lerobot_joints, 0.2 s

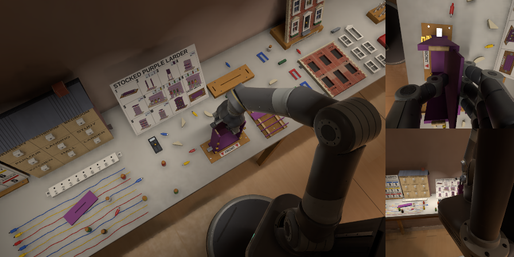R joints 57 24 27 121 -29 36 0, 464 -264 188, 11 -6 -99, 89 -43 12, 0, tips 0 -12 175, 30 8 178, 0 8 177, -30 8 178. Torso joints 842. Base. Camera 325 228 1300, 21 -33 -92, -84 -54 0
{"j1.pos": 57.1, "j2.pos": 24.0, "j3.pos": 27.0, "j4.pos": 121.2, "j5.pos": -29.0, "j6.pos": 36.4, "j7.pos": 0.0, "grip.pos": 0, "thumb_x.pos": 0.0, "thumb_y.pos": -12.4, "thumb_z.pos": 175.2, "index_x.pos": 30.3, "index_y.pos": 7.9, "index_z.pos": 177.7, "middle_x.pos": 0.0, "middle_y.pos": 8.2, "middle_z.pos": 177.2, "ring_x.pos": -30.3, "ring_y.pos": 7.6, "ring_z.pos": 178.0, "t1.pos": 842.3, "forward.pos": 0.0, "left.pos": 0.0, "turn_left.pos": 0.0}

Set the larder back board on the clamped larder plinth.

{"j1.pos": 55.2, "j2.pos": 26.2, "j3.pos": 24.9, "j4.pos": 122.0, "j5.pos": -30.2, "j6.pos": 32.7, "j7.pos": 3.1, "grip.pos": 0, "thumb_x.pos": 0.0, "thumb_y.pos": 14.8, "thumb_z.pos": 160.1, "index_x.pos": 30.3, "index_y.pos": -8.0, "index_z.pos": 169.9, "middle_x.pos": 0.0, "middle_y.pos": -2.8, "middle_z.pos": 172.2, "ring_x.pos": -30.3, "ring_y.pos": -10.3, "ring_z.pos": 169.1, "t1.pos": 842.4, "forward.pos": 0.2, "left.pos": 0.0, "turn_left.pos": 0.0}
